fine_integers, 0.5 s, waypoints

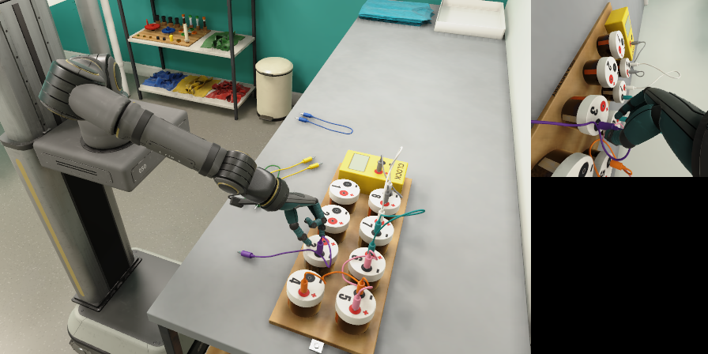R 635 -110 114, 53 -27 -81, 50 87 3, 12, tips 12 22 104, 13 58 105, 5 36 62. Base. Camera 768 -670 730, -30 71 -63, 92 38 -1
63515,-10968,11355,6573,24294,-1743,1213,1239,2218,10419,1274,5768,10550,532,3616,6163,0,0,0

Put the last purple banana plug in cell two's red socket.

57351,-11278,11595,5256,28231,-549,1221,1245,2196,10422,1240,5782,10523,523,3611,6174,16,-5,0
